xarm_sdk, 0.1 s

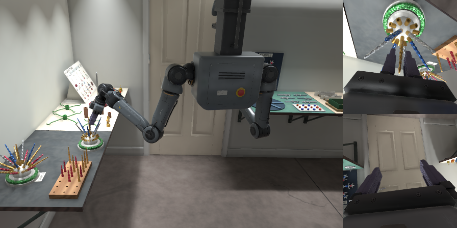R 521 -182 912, 77 10 -63, -16 99 -3, 94. L 193 702 916, -4 43 -90, -99 -11 0, 23. Base. Camera -1327 516 1594, 91 -17 -39, -17 -99 3
right.set_servo_cartesian([521.3, -182.5, 911.7, -176.9, 51.2, -168.6])
right.set_gripper_position(850)
left.set_servo_cartesian([192.9, 702.3, 916.2, -179.8, 25.8, -83.9])
left.set_gripper_position(207)
base.move(0.0, 0.0, 0.0)

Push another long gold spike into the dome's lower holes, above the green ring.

right.set_servo_cartesian([521.3, -182.6, 911.7, -177.0, 51.2, -168.6])
left.set_servo_cartesian([220.0, 681.3, 944.9, -179.3, 28.9, -87.2])
